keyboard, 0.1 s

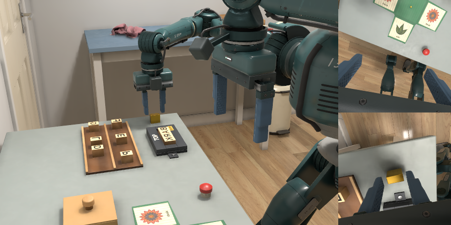R -55 459 1118, 1 100 0, 96 -1 28, 40. L 109 263 588, 0 100 0, -40 0 92, 110. Base. Camera 502, -1 39 92, 100 2 0

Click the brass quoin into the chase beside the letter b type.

R> f4
